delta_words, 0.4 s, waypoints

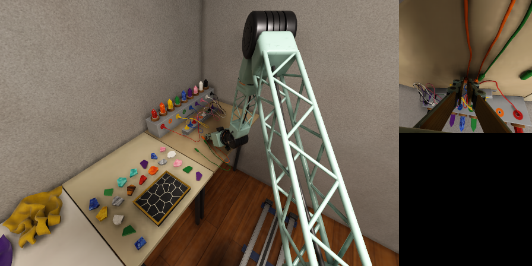R 67 747 862, -37 58 73, -89 0 -45, 10. Base. Head -2 40. Camera 774, 0 64 77, 100 0 0

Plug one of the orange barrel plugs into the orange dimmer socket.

R right 7 up 92 near 5 tipaway 7 ccw 13 tipright 8 close 10 B500500500
